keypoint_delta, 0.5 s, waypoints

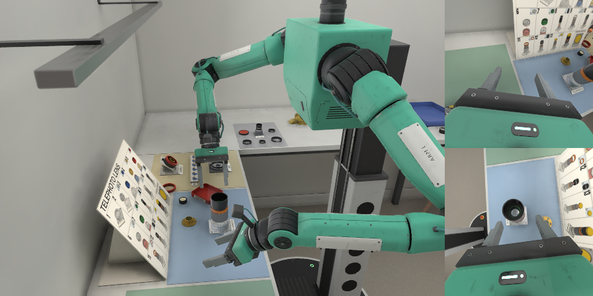R -37 620 983, 8 84 -54, -99 0 -16, 73. L -29 627 670, -77 57 27, 33 0 94, 75. Base. Camera 776, -1 44 90, 100 1 0

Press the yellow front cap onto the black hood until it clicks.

R441525612492489475490490491 L500500501500500500500499499 B500500500
